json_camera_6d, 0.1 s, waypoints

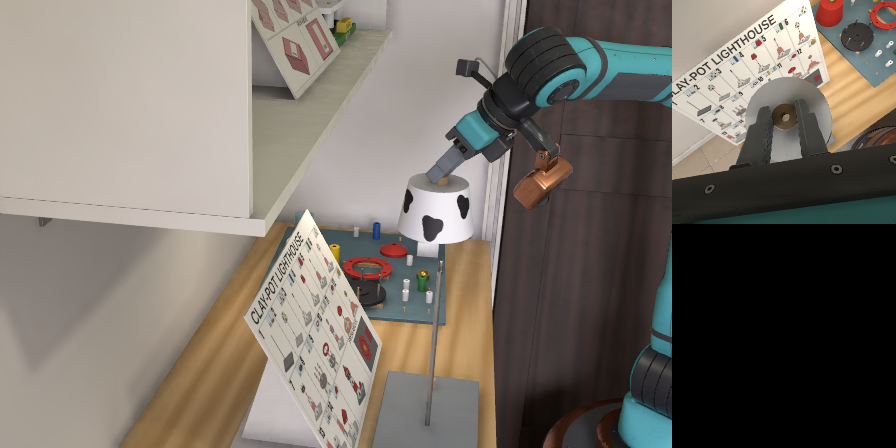R 156 -79 1225, -54 57 61, 56 -30 77, 24. Camera 1557, 3 -93 -37
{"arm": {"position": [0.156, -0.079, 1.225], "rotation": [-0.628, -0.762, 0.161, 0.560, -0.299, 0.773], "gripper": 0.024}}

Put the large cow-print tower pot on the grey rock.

{"arm": {"position": [0.159, -0.063, 1.178], "rotation": [-0.624, -0.764, 0.162, 0.562, -0.295, 0.772], "gripper": 0.000}}
